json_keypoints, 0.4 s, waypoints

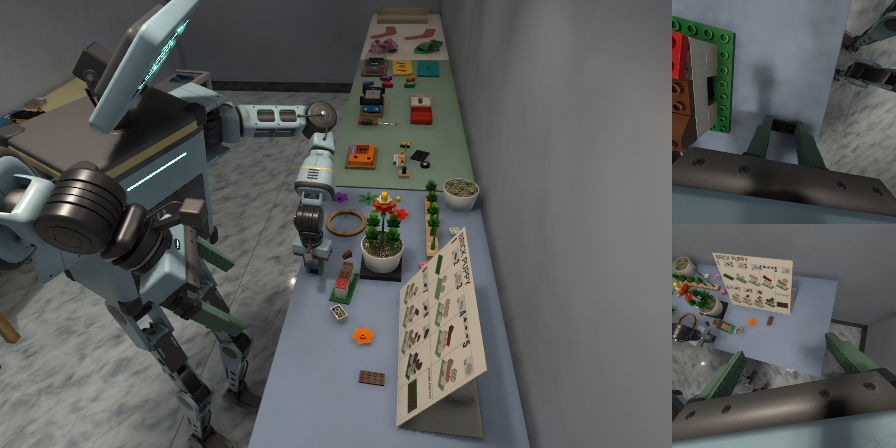R 528 -245 1323, 40 41 -82, 71 -70 0, 110. L 320 274 803, 0 0 -100, -98 -20 0, 31. Base. Camera 855 -510 1753, -39 67 -63, 88 47 -3
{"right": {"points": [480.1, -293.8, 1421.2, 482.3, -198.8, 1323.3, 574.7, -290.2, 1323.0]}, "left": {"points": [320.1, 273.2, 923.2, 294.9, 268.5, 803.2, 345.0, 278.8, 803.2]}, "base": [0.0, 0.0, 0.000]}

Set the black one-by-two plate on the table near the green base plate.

{"right": {"points": [480.2, -293.9, 1420.9, 482.3, -198.9, 1322.9, 574.8, -290.3, 1322.6]}, "left": {"points": [319.6, 272.2, 921.2, 309.7, 270.7, 801.2, 329.3, 274.7, 801.2]}}
